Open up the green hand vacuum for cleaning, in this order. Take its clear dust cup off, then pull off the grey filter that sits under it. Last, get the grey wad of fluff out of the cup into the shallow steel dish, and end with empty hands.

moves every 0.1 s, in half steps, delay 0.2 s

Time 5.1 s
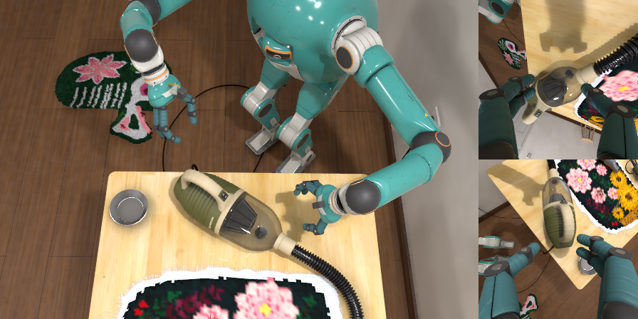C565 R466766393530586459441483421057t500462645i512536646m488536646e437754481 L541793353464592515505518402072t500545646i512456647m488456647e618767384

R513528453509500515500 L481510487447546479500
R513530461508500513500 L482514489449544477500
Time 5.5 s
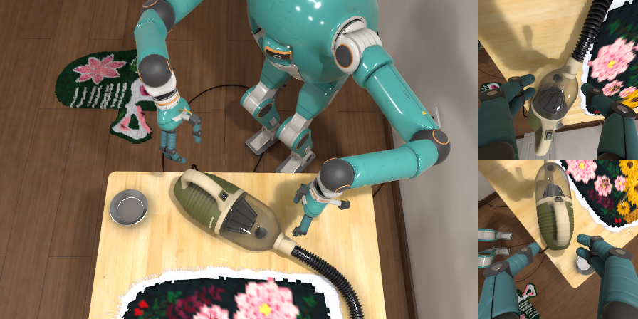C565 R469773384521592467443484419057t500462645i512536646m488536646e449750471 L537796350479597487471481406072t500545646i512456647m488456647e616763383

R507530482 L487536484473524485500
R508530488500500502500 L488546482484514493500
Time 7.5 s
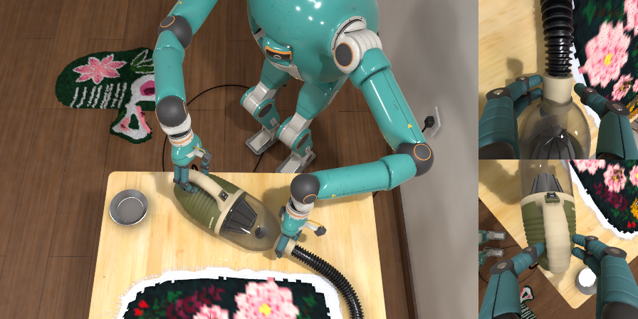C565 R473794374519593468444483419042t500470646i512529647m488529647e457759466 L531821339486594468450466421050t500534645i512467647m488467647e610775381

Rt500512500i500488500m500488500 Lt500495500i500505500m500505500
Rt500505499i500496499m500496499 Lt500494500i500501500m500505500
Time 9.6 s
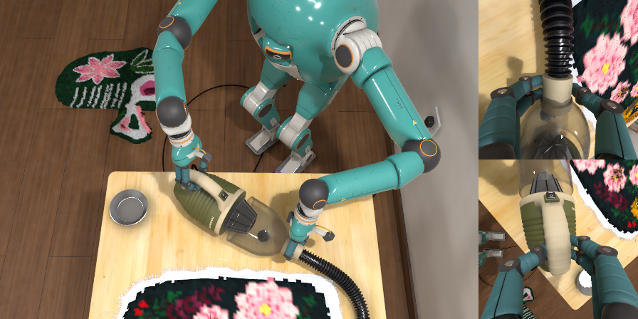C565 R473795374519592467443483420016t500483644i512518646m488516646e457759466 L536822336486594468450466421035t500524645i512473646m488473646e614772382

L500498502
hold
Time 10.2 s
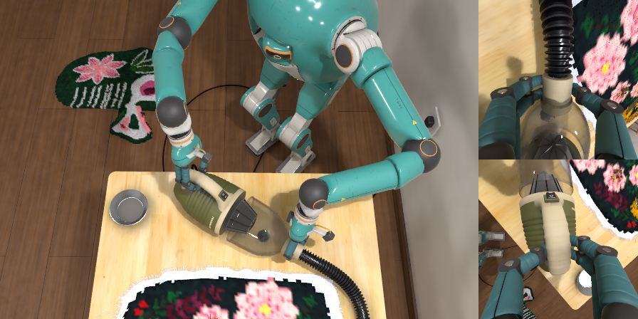C565 R473795374519592467443483419016t500483644i512518646m488516646e457759466 L536822336486594468450466421035t500524645i512473646m488473646e614772382

L522496488503500504500
L542496474505500507500
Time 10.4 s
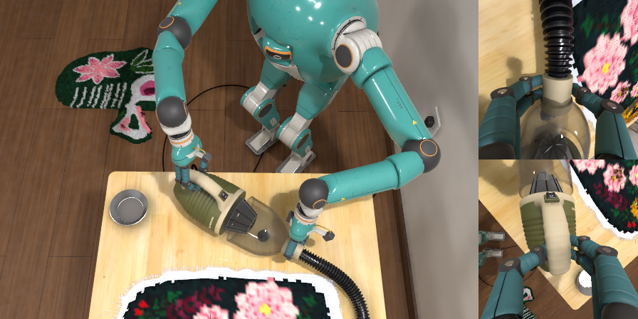C565 R473795374519592467443483420016t500483644i512518646m488516646e457759466 L536821336486594468450466420035t500524645i512473646m488473646e614772382

L550496462506500509500
R500494502 L545498459506500509500e525494514
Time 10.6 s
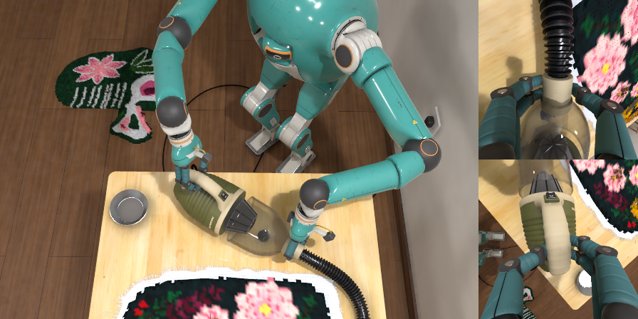C565 R473795374519592467443483419016t500483644i512518646m488516646e457759466 L539821334485594470450466420035t500524645i512473646m488473646e617770384

L538500452504500511500
L531506449506500511500
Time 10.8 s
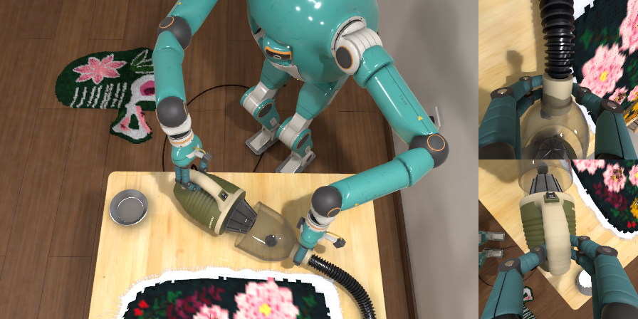C565 R473795374519592467443483420016t500483644i512518646m488516646e457759466 L544821330482594472452467419035t500524645i512473646m488473646e620769385

L526510452506500509500
L517512462503500507500t500479492i500518496m500519495
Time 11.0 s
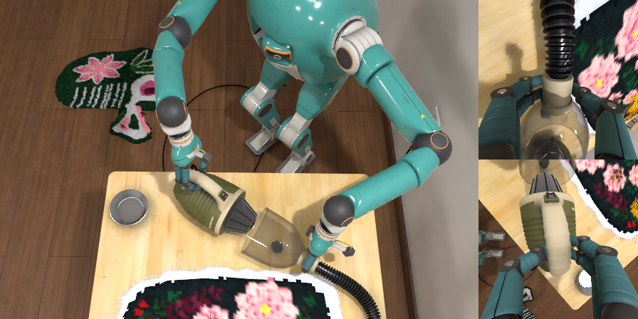C565 R473795374519592467443483420016t500484644i512518646m488516646e457759466 L548822324478594474453466418035t500524645i512473646m488473646e620770385

L512514477t500493498i500506499m500507499
Rt500524489i500477490 L508512490500500502500t500501500i500499500m500499500
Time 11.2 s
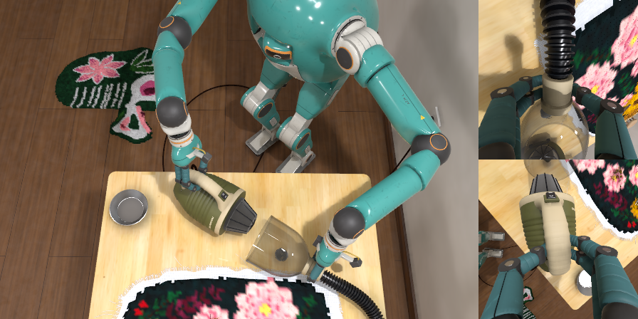C565 R473795374519592467443483419016t500484644i512518646m488516646e457759466 L550823319475594476454467418035t500525645i512473646m488473646e619772385

L506508497t500502500i500498500m500498500
Lt500503500i500497500m500497500
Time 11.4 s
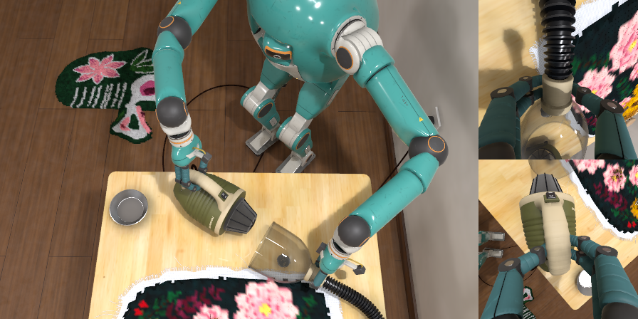C565 R473795374519592467443483420016t500484644i512518646m488516646e457759466 L551825317474594476454467418036t500525645i512472646m488472647e619773385

Lt500504500i500497500m500496500
Lt500511500i500490500m500491500
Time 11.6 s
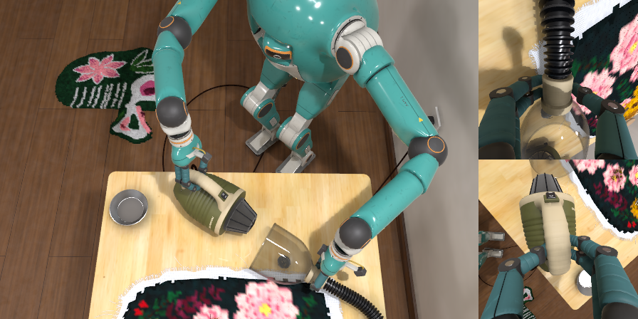C565 R473795374519592467443483420016t500483644i512518646m488516646e457759466 L552826317474594476454466418040t500527645i512470646m488471647e619773385

Li500491500m500493499
Lt500508500i500494500
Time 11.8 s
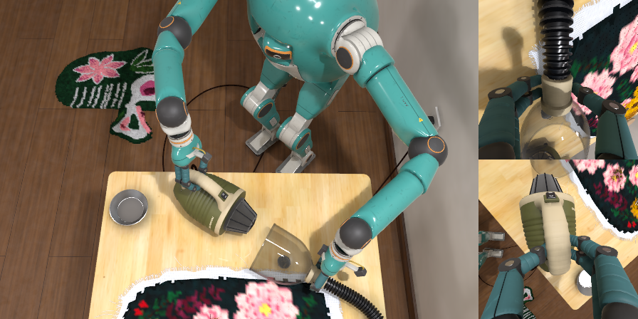C565 R473795374519592467443483419016t500484644i512518646m488516646e457759466 L552826317474594476454466418044t500529645i512469646m488469647e619773385

Rt500523489i500478490m500482492 Li500499500m500498500
hold
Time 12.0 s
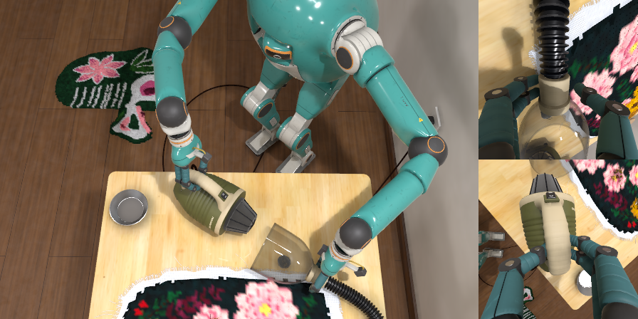C565 R473795374519592467443483419016t500484644i512518646m488516646e457759466 L552826317474594476454466418057t500537645i512462646m488463646e619773385

hold
L500494502t500501500i500499500m500499500
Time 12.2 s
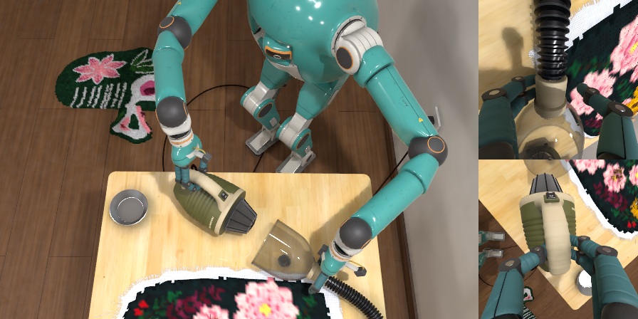C565 R473795374519592467443483419016t500484644i512518646m488516646e457759466 L552826317474594476454466418060t500539645i512462646m488462646e619773385

L508468509t500510500i500491500m500490500
L514440518t500518500i500482500m500479499
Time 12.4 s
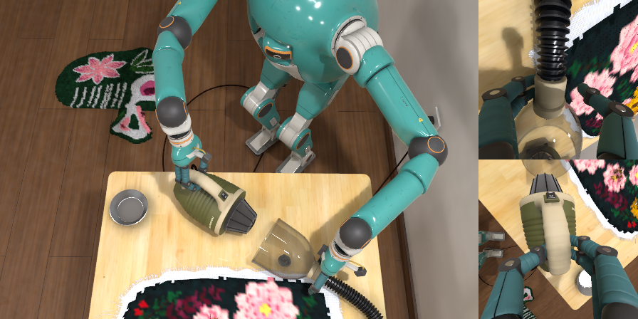C565 R473795374519592467443483419016t500484644i512518646m488516646e457759466 L552826317474594476454466418061t500539645i512462646m488461647e619773385

L509428527500502500500t500521500i500479500m500475498
L496428533t500515500m500485499
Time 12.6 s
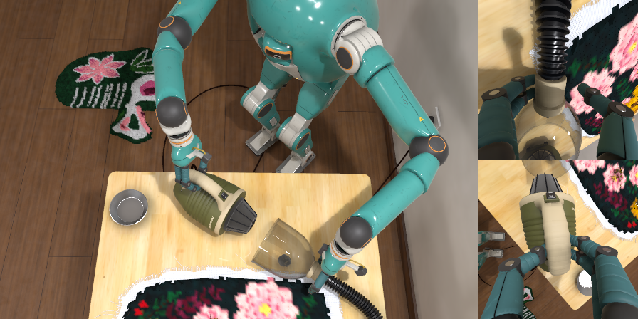C565 R473795374519592467443483419016t500483644i512518646m488516646e457759466 L553821318474594476454466418070t500544645i512457646m488456647e621769386

L478434543502504498500m500495500
L463438554502506498500
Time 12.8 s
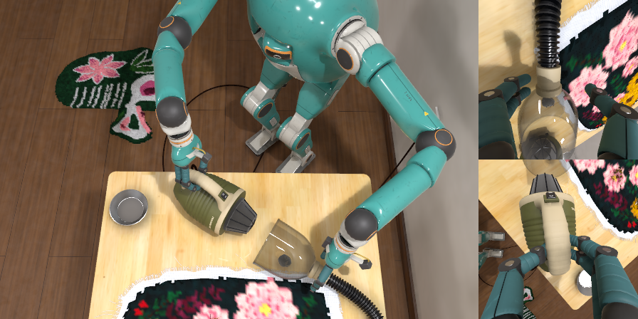C565 R473795374519592467443483420016t500484644i512518646m488516646e457759466 L553814321474593476454466418099t500557645i512444647m488440646e623764387

L450446560500506500500
L441454564500504500500
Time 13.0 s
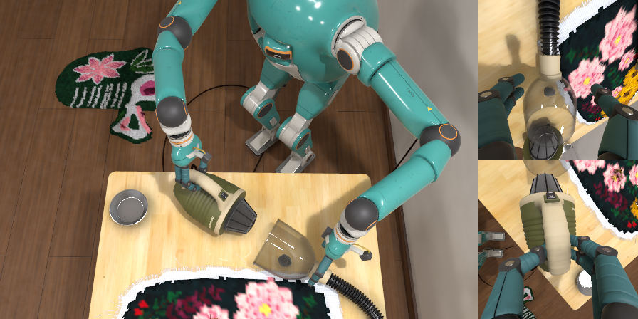C565 R473795374519592467443483420016t500484644i512518646m488516646e457759466 L550807326474594477452467419106t500562645i512440647m488438646e623760387

L435470565
L429480566
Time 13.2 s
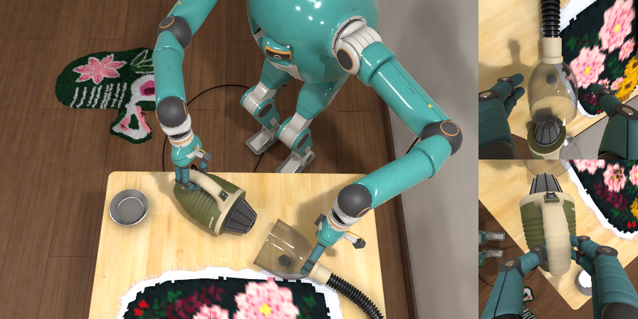C565 R473795374519592467443483420016t500484644i512518646m488516646e457759466 L545801333474594477451467420106t500562645i512439646m488438646e621757386

L425488569
L425492567
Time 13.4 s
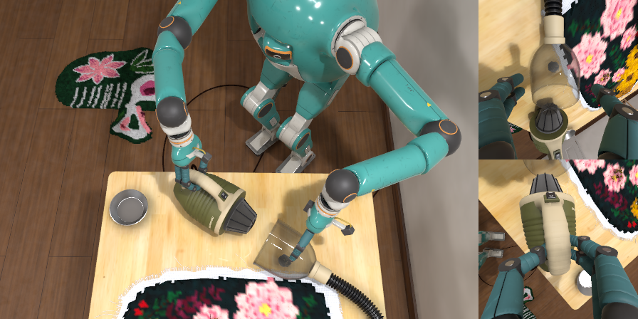C565 R473795374519592467443483420016t500484644i512518646m488516646e457759466 L537798340475594477450467420106t500562645i512439646m488438646e618757384

L427498565
L430504558
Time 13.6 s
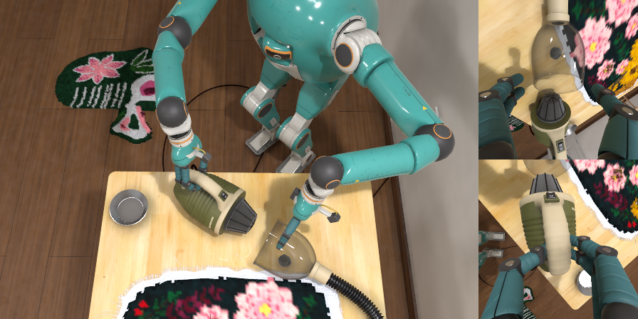C565 R473795374519592467443483420016t500484644i512518646m488516646e457759466 L529797347474594477450467420106t500562645i512439646m488438646e612761381

L436518547502502500500
L443532531
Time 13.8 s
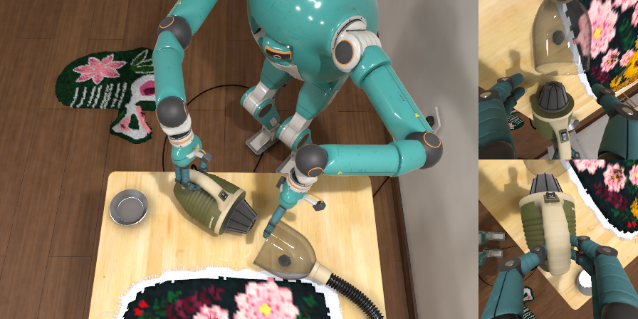C565 R473795374519592467443483420016t500484644i512518646m488516646e457759466 L521797354474594477450467420106t500562645i512439646m488438646e605765378

L449544520
L454548513
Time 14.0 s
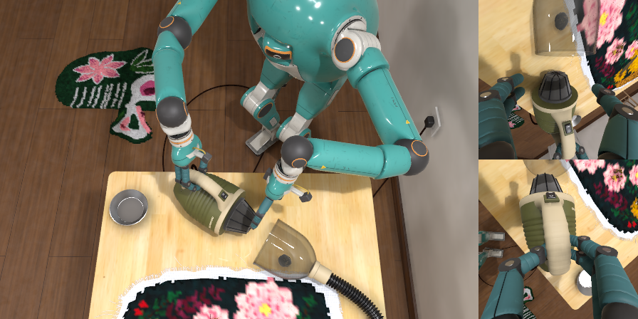C565 R473795374519592467443483420016t500483644i512518646m488516646e457759466 L515799358475594478449467420106t500562645i512439646m488438646e599769376

L471532506
hold
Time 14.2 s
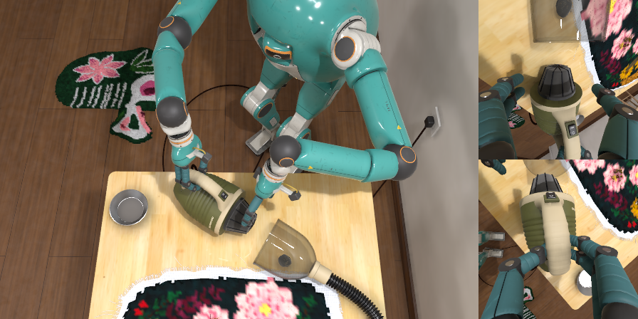C565 R473795374519592467443483420016t500484644i512518646m488516646e457759466 L509804360475594478449468420106t500562645i512439646m488439646e594773376

hold
L502498502
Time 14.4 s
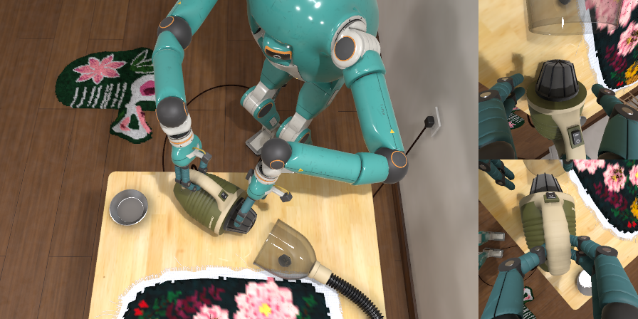C565 R473795374519592467443483420016t500483644i512518646m488516645e457759466 L506807360474594478449468420106t500562645i512439646m488439646e593774376

L500502502t500495500i500505500m500505500
L494522499500498500500t500494500m500506500
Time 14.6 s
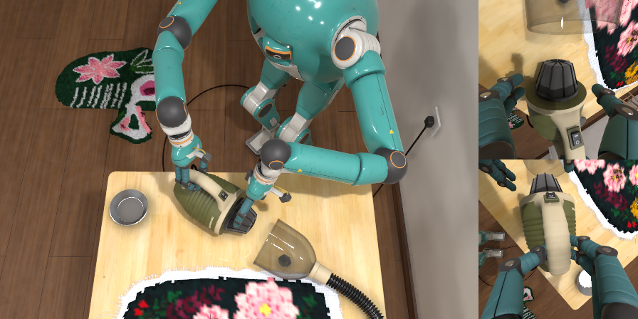C565 R473795374519592467443483420016t500483644i512518646m488516645e457759466 L507807360474594478449467420106t500562645i512439646m488439646e593774376

L487542496i500505500
L485548495500498500500i500506500m500506500
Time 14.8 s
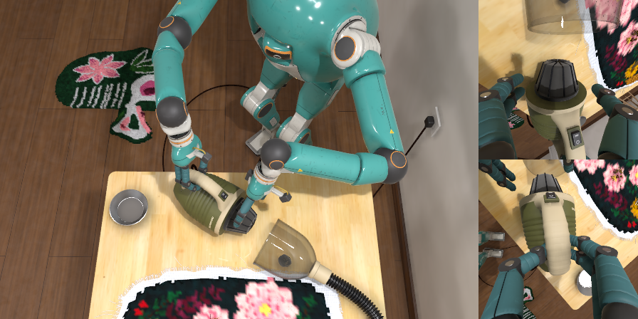C565 R473795374519592467443483420016t500483644i512518646m488516645e457759466 L506808360474594478450467420102t500560645i512441646m488441646e593775376

L487544494m500505500
L491536494t500499500i500504500
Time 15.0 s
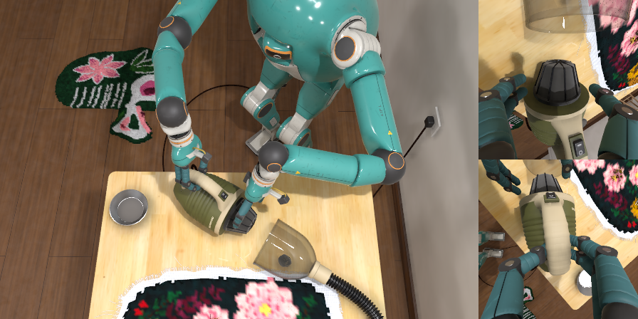C565 R473795374519592467443483420016t500484644i512518646m488516645e457759466 L505813360475594478450468420096t500557645i512444646m488444646e592778376

L491530494t500497500m500502500
L495518497t500496500
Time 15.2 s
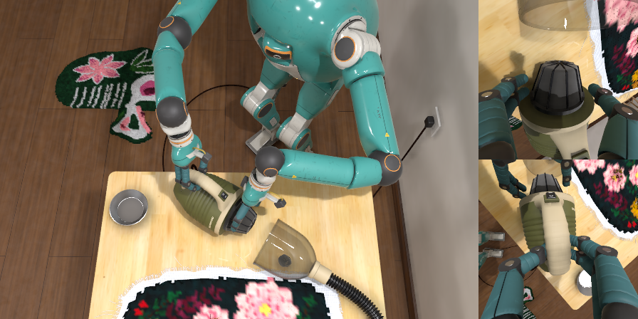C565 R473795374519592467443483420016t500483644i512518646m488516645e457759466 L503818359475594478451468419092t500556645i512447646m488447646e591780376

Lt500498500i500503500m500503500
Lt500493501i500507501m500507501
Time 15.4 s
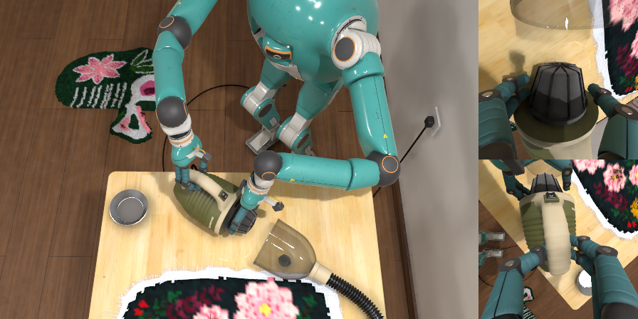C565 R473795374519592467443483420016t500483644i512518646m488516645e457759466 L502821358475594478451468419090t500555645i512448646m488448646e590781377

Lt500496500i500504500m500504500
Li500505500m500505500
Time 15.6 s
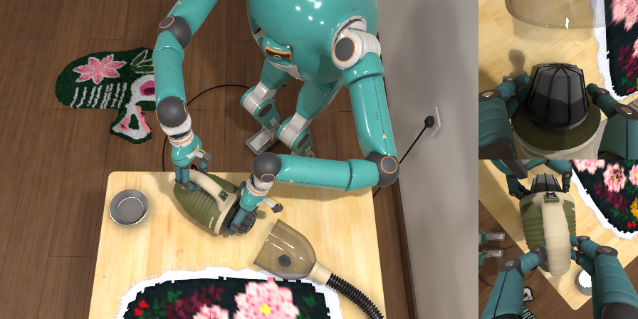C565 R473795374519592467443483420016t500483644i512518646m488516645e457759466 L502821358474594478451468419087t500553645i512450646m488449646e591781377

Lt500498500i500505500m500505500
Lt500498500i500505500m500505500
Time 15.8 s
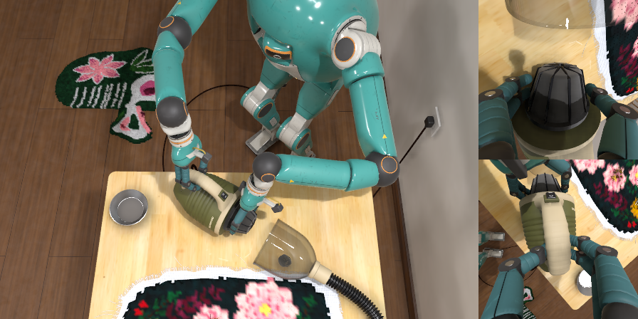C565 R473795374519592467443483420016t500483644i512518646m488516645e457759466 L502821358474594478451467419079t500549646i512454647m488453647e591781377

Lt500497500i500505500m500501500
Lt500496500i500505500
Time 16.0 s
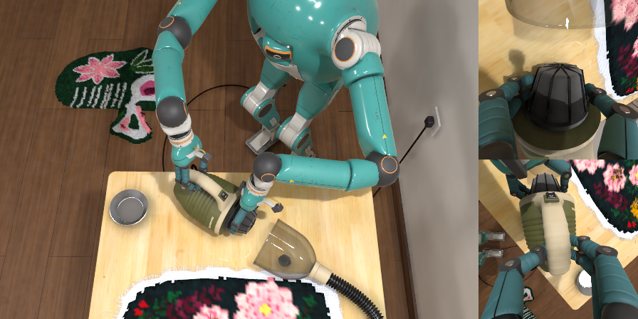C565 R473795374519592467443483420016t500483644i512518646m488516645e457759466 L502821358474594478451468419075t500548646i512457647m488455647e591781377

Lt500496500i500505500
Lt500496500i500505500
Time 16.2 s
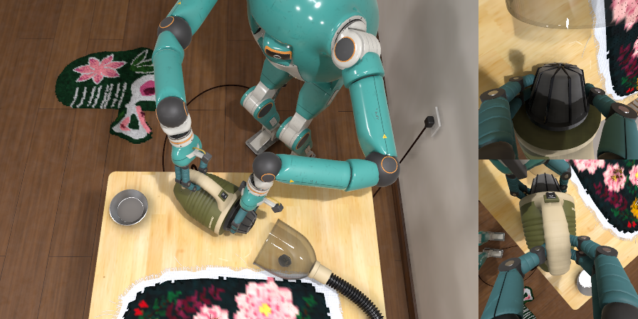C565 R473795374519592467443483420016t500483644i512518646m488516645e457759466 L502821358474594478451468419072t500546646i512459647m488455647e591781377

Lt500496500i500505500
Lt500500499i500501500
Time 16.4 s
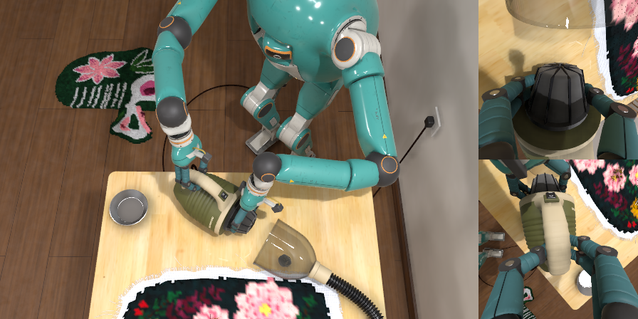C565 R473795374519592467443483420016t500484644i512518646m488516645e457759466 L502821358474594478451467419069t500544646i512462647m488454647e591781377

Lt500488499i500509499m500510500
Lt500476496i500518497m500519498
Lt500468492i500524494m500526496
L504500497
L509498496t500467492i500526494m500527496
